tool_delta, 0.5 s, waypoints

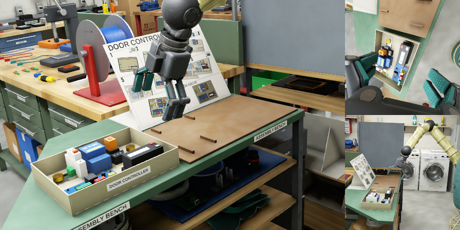R -69 303 894, -35 92 18, 56 36 -74, 112. Camera 487, -3 35 94, 100 10 0

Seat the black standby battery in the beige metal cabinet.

R500503491505498500500
